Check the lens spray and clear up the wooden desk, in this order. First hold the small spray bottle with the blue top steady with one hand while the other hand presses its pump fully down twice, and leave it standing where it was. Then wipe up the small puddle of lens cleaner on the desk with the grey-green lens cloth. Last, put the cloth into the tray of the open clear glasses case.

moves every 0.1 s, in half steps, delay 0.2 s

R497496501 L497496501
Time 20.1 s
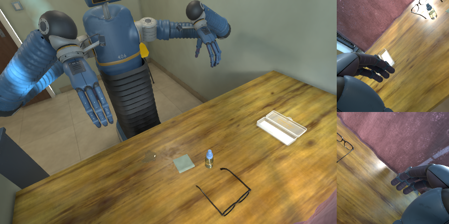C540 R439580357500600500548500413116t515473639i523611642m506611642r489611637e323590396 L535605470500600500451500587116t515527639i523389642m506389642r490388637e584606584

hold
Lr500512501
Lr499551491
Li501500500r500572464
Lr502559437
Lr502526446
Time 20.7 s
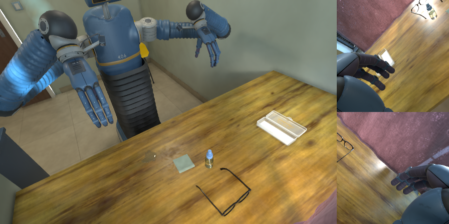C540 R439580357500600500549500413116t515473639i523611642m506611642r489611637e323590396 L535605470500600500451500587116t515527639i523389642m506389642r489443625e584606584

hold
Lr501500492
hold
R504500501500502500500t500503501i500496500m500496500r500496500 L496500492497498501500t500497501i500504500m500504500
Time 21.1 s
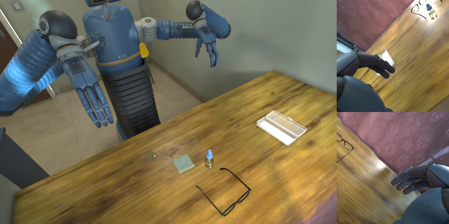C540 R439580357500600500549500413116t515473639i523611642m506611642r489611637e323590396 L535605470500600500451500587116t515527639i524389642m506389642r491468571e584606584

R516506501500506500500t500504502i500495500m500495500r500495500 L494506477493492503500t500493502i500507500m500507500
R533514498500510500500i500495500m500495500r500495500 L493516454488486507500t500491502i500510500m500510500
R545520494499514497500t500505502i500495500m500495500r500495500 L491526431483480510500t500489502i500510500m500510500
R558526494499518497500t500505501i500495500m500495500r500495500 L487532416480476511500t500491503i500510500m500511500
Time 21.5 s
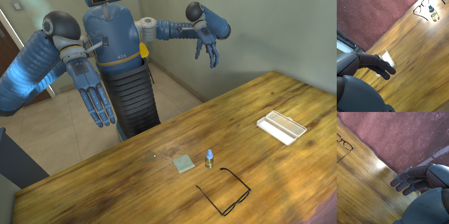C540 R443582357500600500545500411115t515476640i523606642m506606642r489607637e326590395 L535606465498600496447502585110t515521640i524397642m506396642r492469570e584609581

R568530493498522499500t500506501i500495500m500495500r500495500 L486536408479472512500t500490502i500510500m500511500
R575532493500524500500t500504500i500495500m500495500r500495500 L484536407477472513500t500491500i500511500m500511500
R575532493500524500500t500504500i500495500m500495500r500495500 L484536407477472513500i500505500m500505500e479548435
R575534493498522499500t500504500i500495500m500495500r500495500 L484534407477472513500t499496498i500505500m500505500
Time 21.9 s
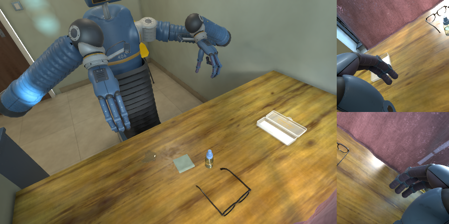C540 R457589355501600500531500405101t515483642i523599642m506600642r490600637e339591394 L532614445491598480432508572081t515507644i524410642m506411642r492469570e581618567

R572532494499522497500t500503501i500495500m500495500r500495500 L484536407477472513500t500494498i500503500
R572534494499524497500t499502502i500495500m500495500r500495500e585516503 L482538405477472513500t500500501i500502500m500502500
R573534492498524499500t499502501i500495500m500495500r500495500 L484538404475470512500t500497501i500505500m500504499r500500498
R575536493498524499500t500501501i500495500m500495500r500495500e584496509 L482536405475470512500t500501499i500501500m500501500r499500500e460554431
